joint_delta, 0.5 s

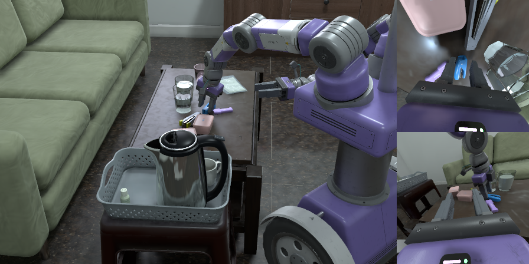R joints 54 97 33 94 63 38 -5, 460 6 140, 48 88 0, 88 -48 0, 44. L joints 2 94 -3 41 -32 32 -51, 645 117 37, 27 0 -96, 91 32 25, 36. Torso joints 14. Camera -635 1129 922, 68 -51 -53, -61 -79 -2

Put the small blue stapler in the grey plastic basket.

L508545510428503522480500
